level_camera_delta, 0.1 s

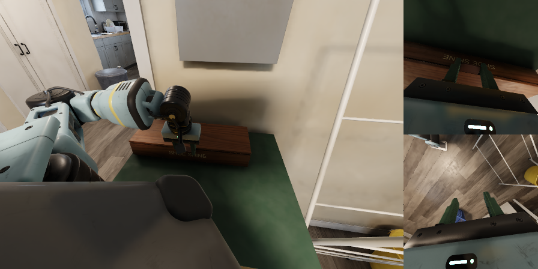R 366 298 -206, 0 100 0, 64 -1 77, 58. L -56 378 417, 4 97 24, -99 1 14, 44. Base. Head 61 36. Camera 448, 0 59 80, 100 0 0

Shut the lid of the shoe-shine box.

R500500500 L500505501500499501495 B500500500 E499500
